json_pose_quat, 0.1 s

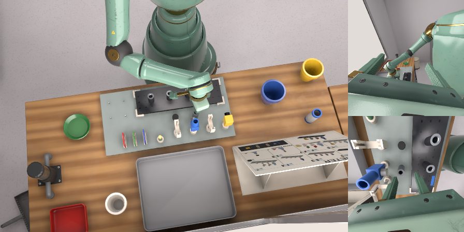R 476 -226 116, -1 1 -100, -98 20 1, 44. L 381 103 523, -26 -96 -7, -87 26 -42, 110. Base. Camera 794 -536 1367, -25 17 -96, 54 84 1
{"right": {"position": [0.476, -0.226, 0.116], "rotation": [0.002, 0.632, -0.775, -0.006], "gripper": 0.044}, "left": {"position": [0.381, 0.103, 0.523], "rotation": [0.440, 0.310, -0.662, 0.522], "gripper": 0.110}, "base": [0.000, 0.000, 0.000]}

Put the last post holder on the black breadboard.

{"right": {"position": [0.488, -0.229, 0.106], "rotation": [0.001, 0.778, -0.628, -0.002]}}
